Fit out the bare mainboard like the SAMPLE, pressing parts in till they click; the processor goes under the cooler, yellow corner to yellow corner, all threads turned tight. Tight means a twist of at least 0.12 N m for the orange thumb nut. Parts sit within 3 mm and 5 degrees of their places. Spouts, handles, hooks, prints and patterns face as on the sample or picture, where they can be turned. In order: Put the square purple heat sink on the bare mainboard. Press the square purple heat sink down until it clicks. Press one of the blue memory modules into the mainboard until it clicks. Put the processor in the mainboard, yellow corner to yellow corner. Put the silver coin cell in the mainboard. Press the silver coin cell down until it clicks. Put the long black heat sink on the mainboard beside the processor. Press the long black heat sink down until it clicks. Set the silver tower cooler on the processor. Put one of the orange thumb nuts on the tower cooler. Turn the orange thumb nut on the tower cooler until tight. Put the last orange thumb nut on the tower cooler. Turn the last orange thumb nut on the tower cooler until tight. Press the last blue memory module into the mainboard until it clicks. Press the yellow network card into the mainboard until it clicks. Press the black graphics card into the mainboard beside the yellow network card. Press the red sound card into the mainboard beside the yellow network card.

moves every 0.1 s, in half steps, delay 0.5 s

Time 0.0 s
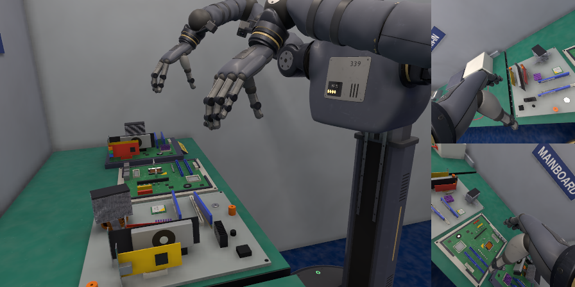C515 R465518484500600500415500447096t515488623i521606624m504606625r487607622l472604602e529453563 L505524390500600500585500553096t515512623i521394624m504394625r487393622l472396602e578495344

hold
B505500500
B518500500
B533500500
B539500500
B534500500
B519500500
B505500497
B499500491
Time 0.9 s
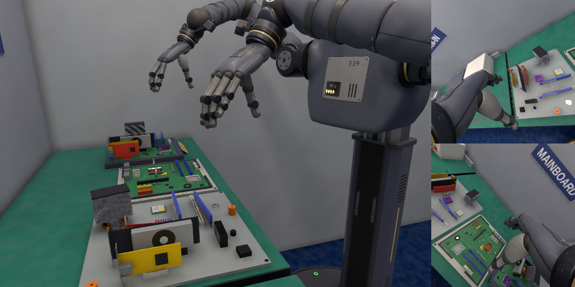C515 R462517482499600500415499447096t515488623i521606624m504606625r487607622l472604602e526453561 L502523389499600499585501553096t515512623i521394624m504394625r487393622l472396602e575495342

B499500483
B499500474
R486508495 B500500466
L488508495 B501500459
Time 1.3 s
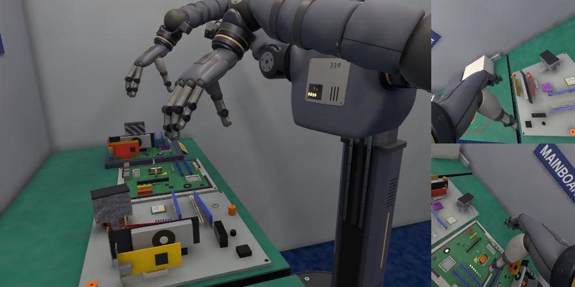C515 R448519473501600501415501447096t515488623i521606624m504606625r487607622l472604602e514453554 L488525380501600500585499553096t515512623i521394624m504394625r487393622l472396602e564495335

B501500453
R510496507 L508494506 B500500446
B499500439
L498500502 B499500434
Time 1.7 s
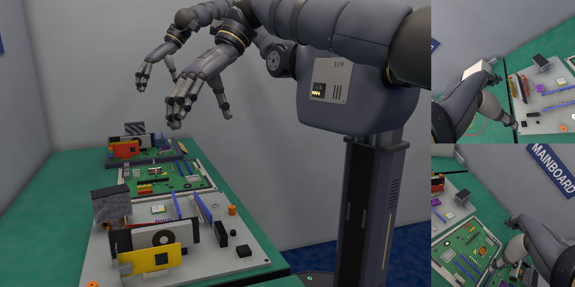C515 R453517484499600500412500453096t515488623i521606624m504606625r487607622l472604602e519453558 L487523388500600500588500547096t515512623i521394624m504394625r487393622l472396602e558495337

B500500430
B501500427
R502498502 B500500423
B500500421
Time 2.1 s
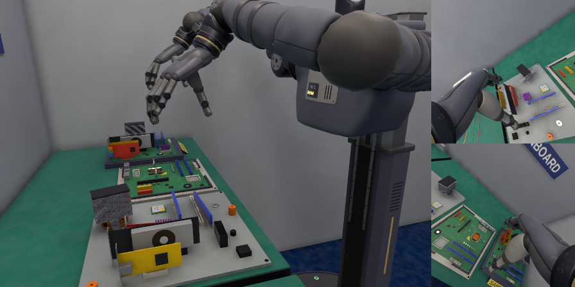C515 R458517506500600500406500467096t515488623i521606624m504606625r487607622l472604602e534453568 L477524406500600500594500533096t515512623i521394624m504394625r487393622l472396602e540495344

B500500419
B500500419
L500500500 B500500420
B500500421
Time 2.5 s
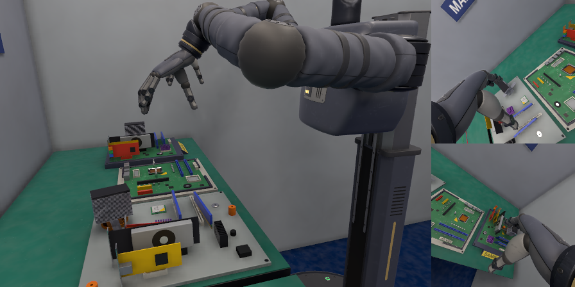C515 R471518535500600500401500488096t515488623i521606624m504606625r487607622l472604602e559453579 L467524434500600500599500512096t515512623i521394624m504394625r487393622l472396602e517495359

B500500423
B500500426
B500500430
L500500498 B500500435
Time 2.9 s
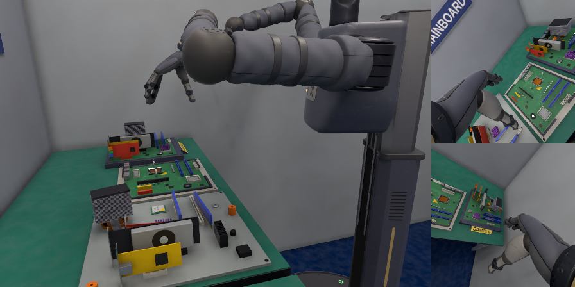C515 R493518564500600500401500513096t515488623i521606624m504606625r487607622l472604602e589453585 L464524467500600500599500487096t515512623i521394624m504394625r487393622l472396602e494495381

B500500440
R498500498 B500500446
L500500498 B500500453
B500500460
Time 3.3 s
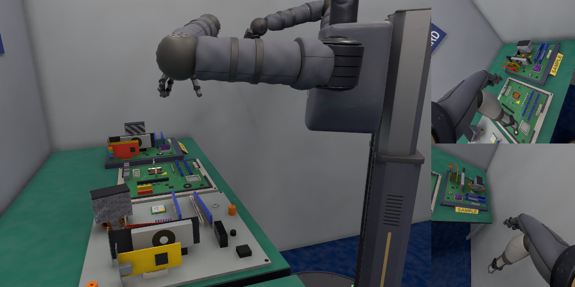C515 R521518585500600500407500536096t515488623i521606624m504606625r487607622l472604602e619453582 L470524497500600500593500464096t515512623i521394624m504394625r487393622l472396602e478495408

L498500498 B500500467
L498500498 B500500475
R498500498 L498500498 B500500484
R496500498 L498500496 B500500492
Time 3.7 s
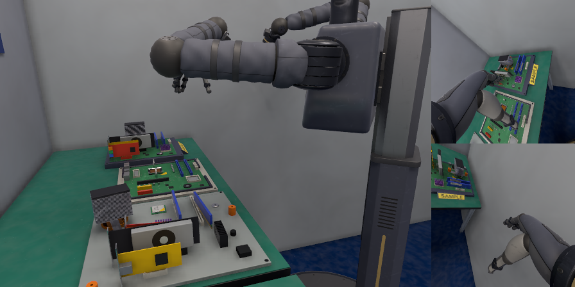C515 R544518596500600500415500552096t515488623i521606624m504606625r487607622l472604602e641453576 L478524519500600500585500448096t515512623i521394624m504394625r487393622l472396602e470495431

hold
hold
hold
hold
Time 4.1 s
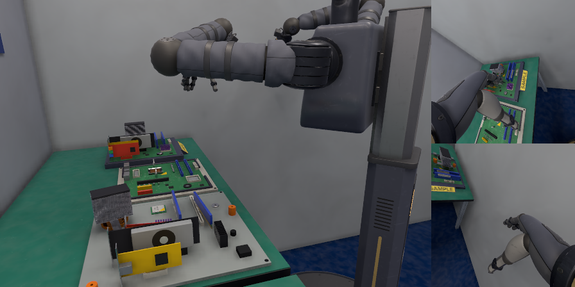C515 R557518600500600500420500560096t515488623i521606624m504606625r487607622l472604602e653453570 L484524530500600500580500440096t515512623i521394624m504394625r487393622l472396602e468495444

hold
Li499500500m500508500r500502501
Li497500500m500530494r500525500l501510505
Li495500500m501552474r501555484l504540505
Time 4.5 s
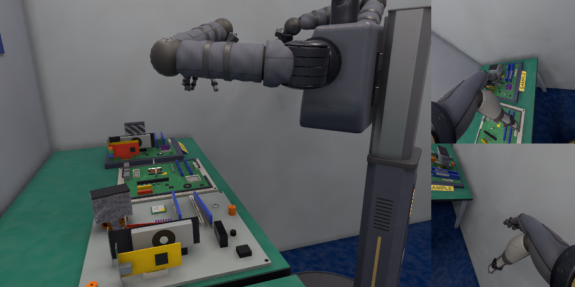C515 R557518600500600500420500561096t515488623i521606624m504606625r487607622l472604602e654453570 L484524530500600500580500439096t515512623i521394624m504394625r487393622l472396602e467495445

Lm502550454r502558458l507562483
Li497500500m502528458r502536447l506550456
Lm501508477r501511464l503522457
Lm500501493r501501486l500501478
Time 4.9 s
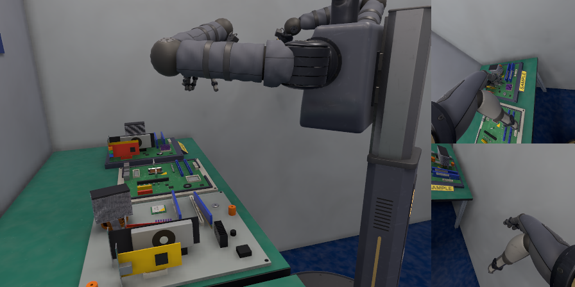C515 R557518601500600500420500561096t515488623i521606624m504606625r487607622l472604602e654453570 L484524530500600500580500439096t515512623i520394624m504400625r488395622l472396602e467495445

Lr500499497l500499494
L498500494t500495501i500509501m500500499r500500498l500499496
L493502474t500488501i500516500
L487504447500502500500t500486501i500515496
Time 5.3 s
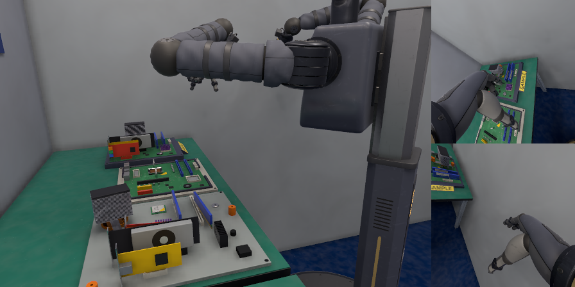C515 R557518601500600500420500561096t515488623i521606624m504606625r487607622l472604602e654453570 L484524530500600500580500439071t515512623i516395624m506456578r490460574l479462575e467495445

L480510423500508500500t500489498i500514487
L477516405500514500500t500490492i501512484
L473520396500518500500t500487483i500503492
L474520394500520500500i500502495e514518357
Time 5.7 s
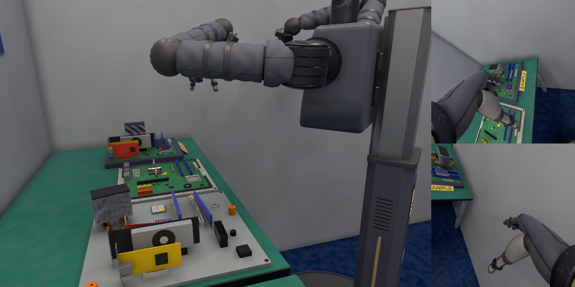C515 R557518601500600500420500561096t515488623i521606624m504606625r487607622l472604602e654453570 L484524529500600500580500439065t515509624i515401625m506456575r490460566l478461561e467495445

L474520394500520498500t499496492i500501498
L474520392498520500500t499499500i500503499
L474522392498522500500t501491499i502509497m500500497r500499498l501500498
L474520394500522500500t501496499i501503499m500500499r500499500l501500499
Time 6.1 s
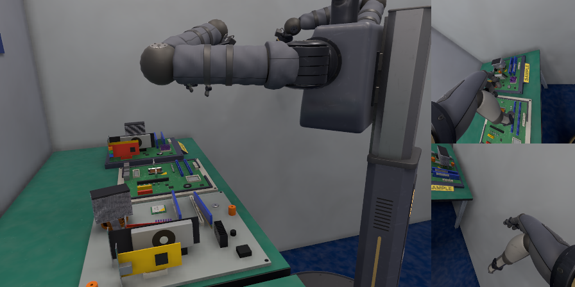C515 R557518601500600500420500561096t515488623i521606624m504606625r487607622l472604602e654453570 L480527511499600500575500434038t516492619i516422610m506456574r490460566l478461560e465499427

L472520394500520500500t501501498i500497500m500500501r500500501
L472522392500520500500l500500501
L474520392500522498500
L474520392498522500500
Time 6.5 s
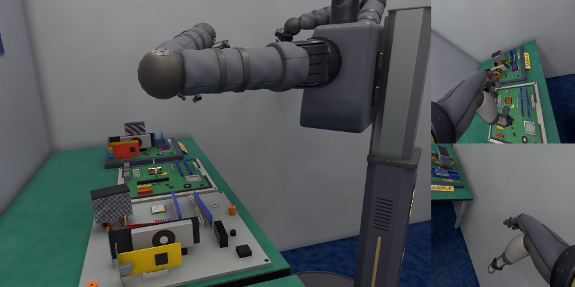C515 R557518601500600500420500561096t515488623i521606624m504606625r487607622l472604602e654453570 L474532487499600500563500422029t515484609i516423608m506456574r490460566l478461560e471503395

L472522394498520500500e589482441
L472522394500522500500e581494454
L472524394500522500500e570496466
L473530398498518500500
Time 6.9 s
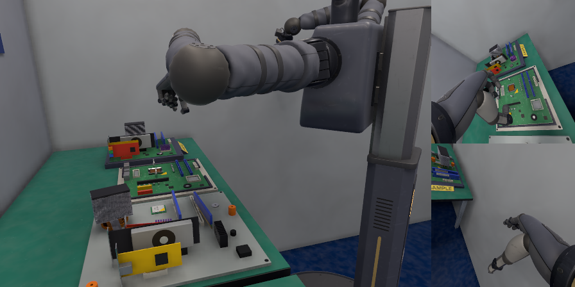C515 R557518600500600500420500561096t515488623i521606624m504606625r487607622l472604602e654453570 L467536464500600500550500413028t516483607i516423608m506456574r490460566l479461559e490502367

L479540411498512500500
L482546429500508500500
L488544455
L495536480
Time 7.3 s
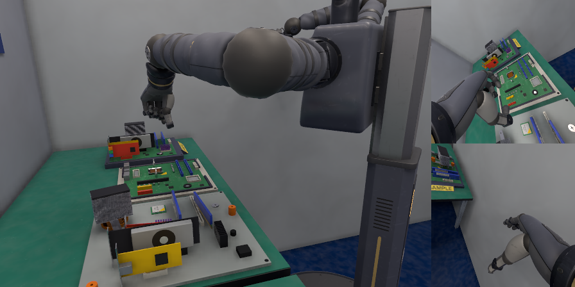C515 R557518601500600500420500561096t515488623i521606624m504606625r487607622l472604602e654453570 L461541440500600501535501406029t516483607i516423608m506456574r490460566l479461560e510498352

L498520494
hold
hold
hold
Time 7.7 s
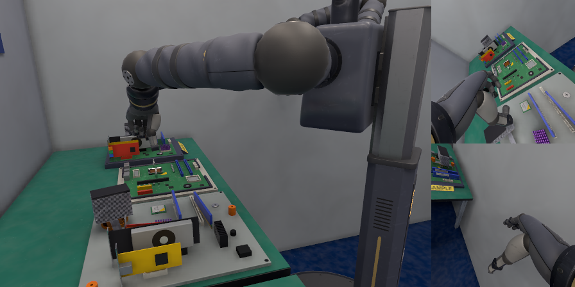C515 R557518600500600500420500561096t515488623i521606624m504606625r487607622l472604602e654452570 L457550422500600501528501404029t516483607i516423608m506456574r490460566l479461560e521497348

hold
hold
hold
hold
L500504500
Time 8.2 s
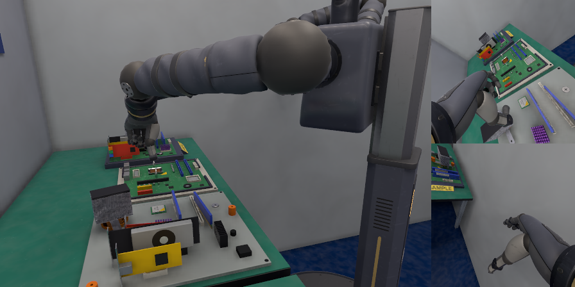C515 R557518600500600500420500561096t515488623i521606624m504606625r487607622l472604602e654452570 L456554421500600500527500404029t516483607i516423608m506456574r490460566l479461560e521497348

L500522502
L498546506
L498574508500502500500
L498592508
L498596506500502500500
L498590504
L500572502
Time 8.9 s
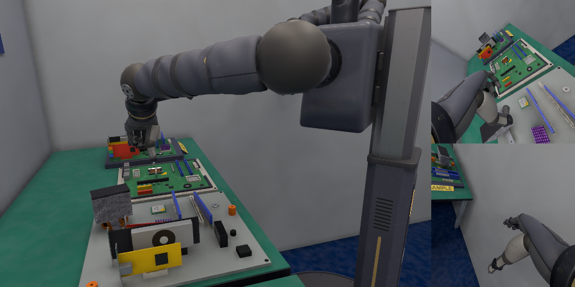C515 R557518600500600500420500561096t515488623i521606624m504606625r487607622l472604602e654452570 L456556421500600500527500404029t516483607i516423608m506456574r490460566l479461560e521497348

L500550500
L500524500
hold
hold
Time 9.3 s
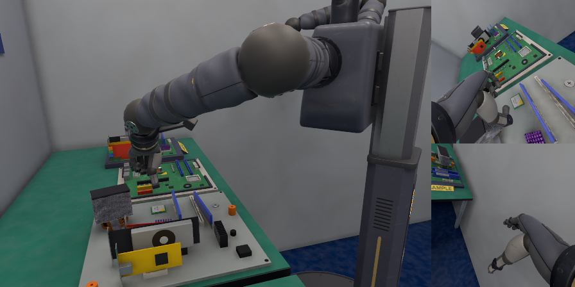C515 R557518600500600500420500561096t515488623i521606624m504606625r487607622l472604602e654452570 L456574423501600500526500403029t516483607i516423608m506456574r490460566l479461560e515497351

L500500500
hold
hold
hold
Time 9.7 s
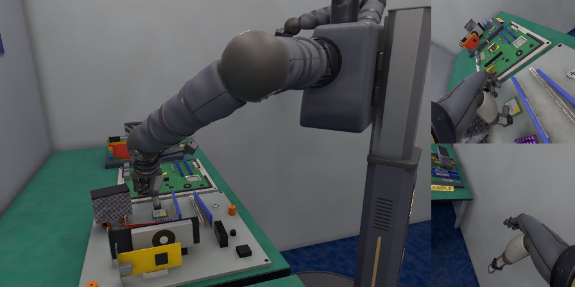C515 R557518600500600500420500561096t515488623i521606624m504606625r487607622l472604602e654452570 L455586423501600500526500403029t516483607i516423608m506456574r490460566l479461560e510499353

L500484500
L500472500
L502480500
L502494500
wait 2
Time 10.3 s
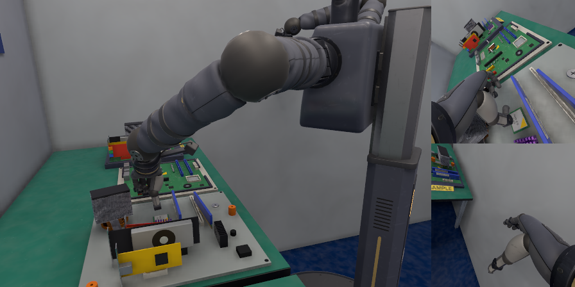C515 R557518600500600500420500561096t515488623i521606624m504606625r487607622l472604602e654452570 L455586423500600500526500403029t516483607i516423608m506456574r490460566l479461560e510499353

Lt500501501i500499502
Lt501505508i500493510m500500511
Lt502513515i502483516m499489533
Lt498522514i505479513m499459546
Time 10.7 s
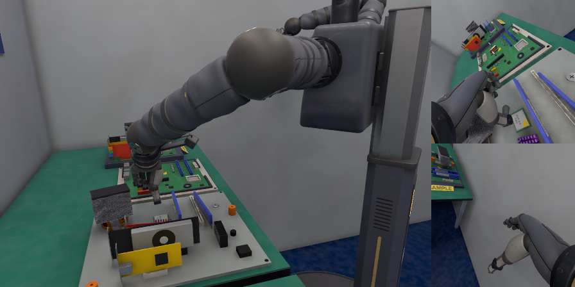C515 R558518600500600500420500561096t515488623i521606624m504606625r487607622l472604602e654452570 L456582423500600500526500403029t516483607i516423608m506456574r490460566l479461560e511498352

Lt499522507i506483505m501446536
Lt499514502i505493501m501453515
Lt499505500i503496500m501474502
Lt499502500
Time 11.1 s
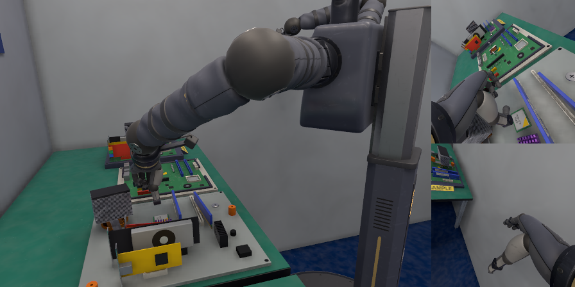C515 R557518600500600500420500561096t515488623i521606624m504606625r487607622l472604602e654452570 L456583423500600500526500403032t517485609i516420612m506457577r490460566l479461560e511498352

hold
hold
L500494500t500492501i500511501m500509500
L500488500t500487501i500515501m500512500e506508496
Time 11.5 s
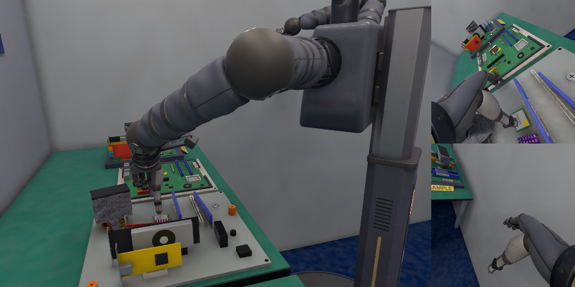C515 R557518600500600500420500561096t515488623i521606624m504606625r487607622l472604602e654452570 L456583423500600500526500403095t516510623i522396624m506405626r490460566l479461560e511498352

L500484498t500486501i500513500m500512500e512504495
L502484496i500511500m500512500
L507488490i500512500m500512500
L507492482500502500500t500497498i500506500m500512500
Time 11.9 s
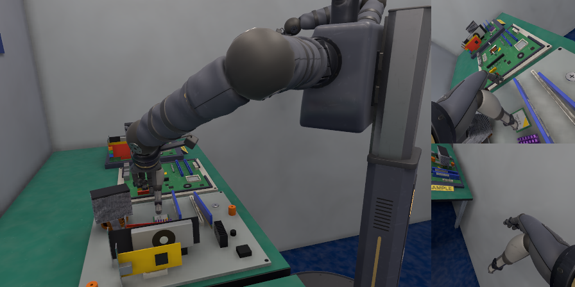C515 R557518600500600500420500561096t515488623i521606624m504606625r487607622l472604602e654452570 L456582423500600500526500403096t515512623i524395625m506395625r490460566l479461560e511498352

L507494476500504500500t500491500i500505500m500505500
L509496474500504500500t500497500i500501500m501500500
L511496473500506500500t500490500i500508500m500505499r500500499l500500499
L514496469500506500500t500498500i500502500m500503500r501500500l501500500
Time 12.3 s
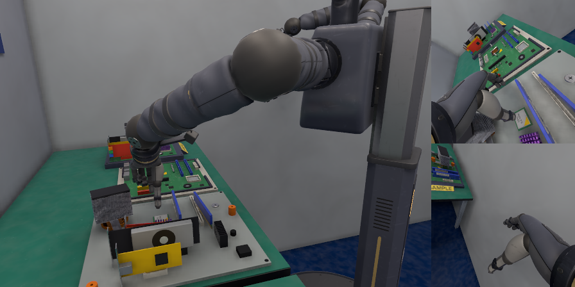C515 R557518600500600500420500561096t515488623i521606624m504606625r487607622l472604602e654453570 L456579422500600500526500403068t515496625i524414625m506412625r490460566l479461560e513499351

L514496467500506500500t500496500r501500500
L512496467500506500500r500500501
L512498467500506500500t500498500i500499500r499500500
L514498467498506500500
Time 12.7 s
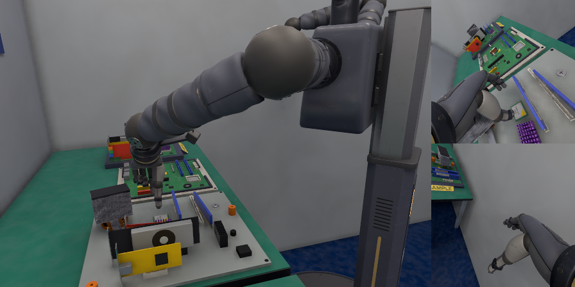C515 R557518600500600500420500561096t515488623i521606624m504606625r487607622l472604602e654453570 L458578417500600500523500403056t515490625i523420625m506419625r490460566l479461560e517498350

L514498469498506500500
L511498473500504500500
L509498474500504500500
L509500476500504500500
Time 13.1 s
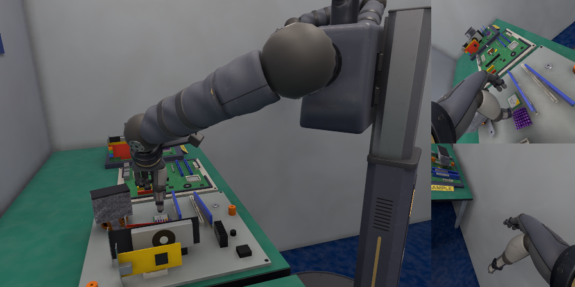C515 R557518600500600500420500561096t515488623i521606624m504606625r487607622l472604602e654453570 L461577410500600500518500402049t515486625i524422626m506422625r491460566l479461560e523497348

L507502480
L505506484
L502510492
L502514498
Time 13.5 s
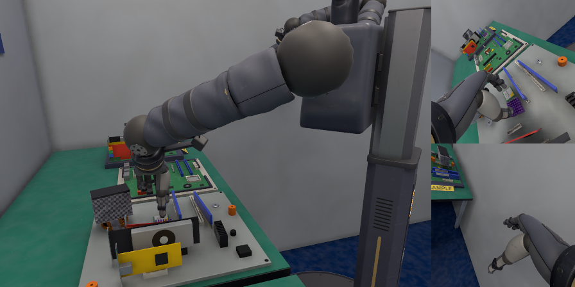C515 R557518600500600500420500561096t515488623i521606624m504606625r487607622l472604602e654453570 L463577403500600500515500401048t515485625i524422626m506422625r490460566l479461560e527497346

L500512500
L500508500
L500506500
L500502500
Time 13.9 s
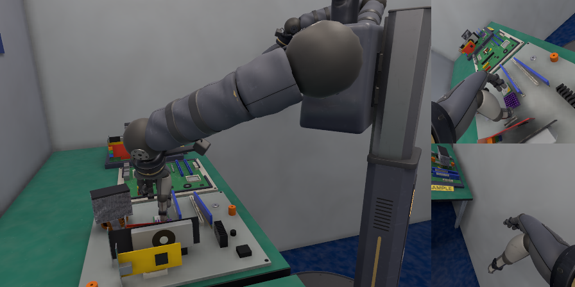C515 R557518600500600500420500561096t515488623i521606624m504606625r487607622l472604602e654453570 L465578399500600500513500401048t515485625i524422626m506422625r490460566l479461560e530497346

hold
hold
hold
hold
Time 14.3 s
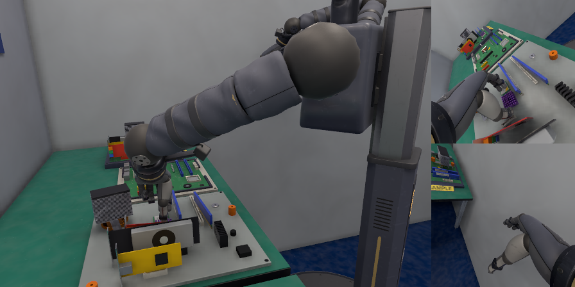C515 R557518600500600500420500561096t515488623i521606624m504606625r487607622l472604602e654453570 L465580399500600500513500401048t515485625i524422626m506422625r490460566l479461560e530498346

hold
L500514500
L500528500
L500528500
L500520500
L500510500
hold
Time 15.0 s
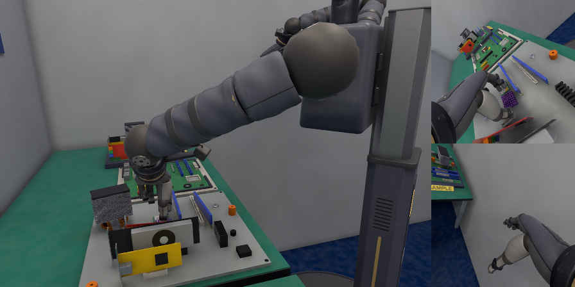C515 R557518600500600500420500561096t515488623i521606624m504606625r487607622l472604602e654453570 L465580399500600500513500401048t515485625i524422626m506422625r490460566l479461560e529498346

hold
L500500500t500496500i500504500m500504500
Lt500495500i500505500m500505500
Lt500495500i500505500m500505500
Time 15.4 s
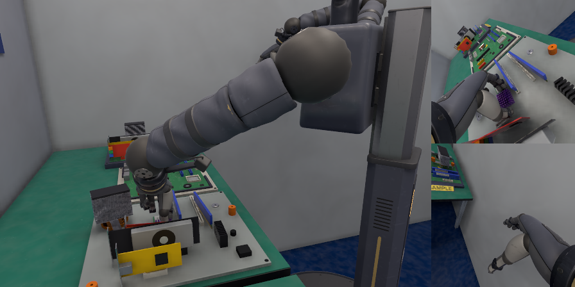C515 R557518600500600500420500561096t515488623i521606624m504606625r487607622l472604602e654453570 L465586399500600500513500401048t515485625i524422626m506422625r490460566l479461560e527499346

Lt500495500i500505500m500505500
Lt500496500i500505500m500505500
Lt500495500i500506500m500505500
Lt500494499i500503499m500502499
Lt501483496i499507498m500506497r500500497l500500498
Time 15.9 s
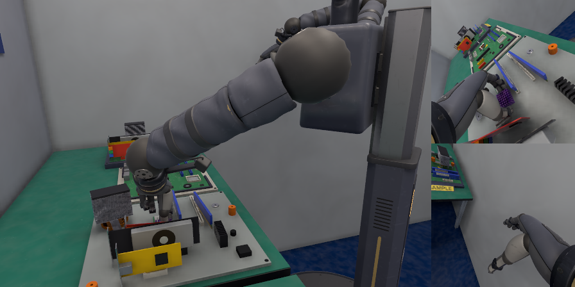C515 R557518600500600500420500561096t515488623i521606624m504606625r487607622l472604602e654453570 L465586399500600500513500401042t515482625i524425626m506425625r490460566l479461560e527499346

Lt502472492i499511497m500511496
Lt503471490i498514496m499513495r500500497l500500497
Lt503471491i498516496m499515495r500500497
Lr500500497l501499498
